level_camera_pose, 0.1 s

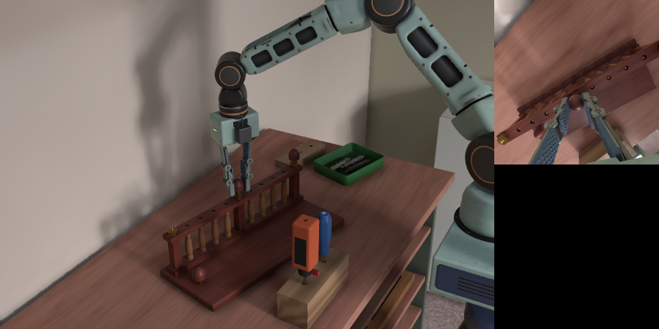R -52 776 1320, 0 100 0, 88 0 48, 27. Base. Camera 938, -2 48 88, 100 4 0
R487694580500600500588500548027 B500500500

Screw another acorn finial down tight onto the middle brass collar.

R487695581501600500600499504024
